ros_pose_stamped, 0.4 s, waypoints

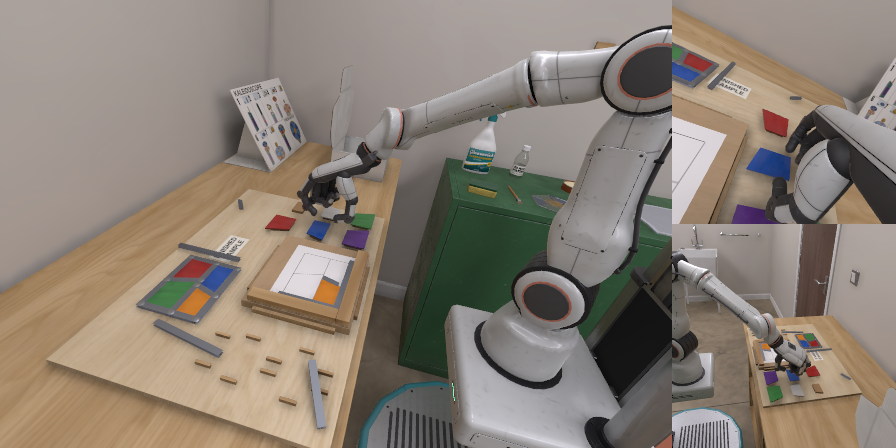R 536 -193 50, 0 11 -99, 97 -23 -3, 29, tips 23 32 155, 23 102 157, 9 62 106, -14 57 94, -30 56 84. Base. Camera 391 541 484, 13 -85 -51, -97 -22 12
pose: {position: {x: 0.5364, y: -0.1930, z: 0.0496}, orientation: {x: -0.782, y: -0.620, z: -0.034, w: 0.043}}
gripper: {position: 0.0288}
thumb: {thumb_x: 0.0233, thumb_y: 0.0318, thumb_z: 0.1545}
index: {index_x: 0.0231, index_y: 0.1016, index_z: 0.1566}
middle: {middle_x: 0.0086, middle_y: 0.0620, middle_z: 0.1056}
ring: {ring_x: -0.0138, ring_y: 0.0570, ring_z: 0.0939}
little: {little_x: -0.0299, little_y: 0.0556, little_z: 0.0842}
base: {forward: 0.0000, left: 0.0000, turn_left: 0.000}

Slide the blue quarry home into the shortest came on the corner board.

pose: {position: {x: 0.5388, y: -0.2006, z: 0.0380}, orientation: {x: -0.716, y: -0.695, z: -0.048, w: 0.040}}
thumb: {thumb_x: 0.0236, thumb_y: 0.0313, thumb_z: 0.1547}
index: {index_x: 0.0229, index_y: 0.1016, index_z: 0.1565}
middle: {middle_x: 0.0085, middle_y: 0.0622, middle_z: 0.1058}
ring: {ring_x: -0.0138, ring_y: 0.0571, ring_z: 0.0938}
little: {little_x: -0.0303, little_y: 0.0557, little_z: 0.0841}
base: {forward: 0.0009, left: 0.0001, turn_left: 0.001}
